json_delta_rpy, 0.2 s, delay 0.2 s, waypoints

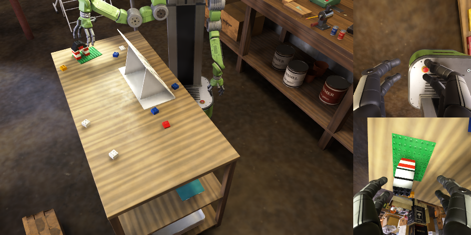R 217 -677 921, 20 -26 -94, 64 77 -7, 105, tips 18 -60 147, 18 61 147, -18 61 147, -18 -61 147. L 249 206 442, 0 0 -100, 0 -100 0, 49, tips 18 33 146, 18 -33 146, -18 -33 146, -18 33 146. Base. Camera 1816 -148 1865, -68 2 -73, 5 100 -2

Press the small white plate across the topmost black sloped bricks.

{"right": {"position": {"x": -18.2, "y": 60.0, "z": -13.0}, "rotation": {"roll": 1.5, "pitch": 4.8, "yaw": 12.1}, "grip": 0.73, "thumb": {"thumb_x": 0.0, "thumb_y": 4.0, "thumb_z": 0.0}, "index": {"index_x": 0.0, "index_y": -11.0, "index_z": 0.0}, "middle": {"middle_x": 0.0, "middle_y": -10.0, "middle_z": 0.0}, "ring": {"ring_x": 0.0, "ring_y": 11.0, "ring_z": 0.0}}, "left": {"position": {"x": -0.2, "y": 0.2, "z": 0.0}, "rotation": {"roll": -0.1, "pitch": 0.0, "yaw": 0.0}, "thumb": {"thumb_x": 0.0, "thumb_y": 0.8, "thumb_z": 0.5}, "index": {"index_x": 0.0, "index_y": -0.3, "index_z": 0.6}, "middle": {"middle_x": 0.0, "middle_y": -0.3, "middle_z": 0.6}, "ring": {"ring_x": 0.0, "ring_y": 0.3, "ring_z": 0.6}}, "base": {"forward": 0.3, "left": -0.5, "turn_left": 0.0}}
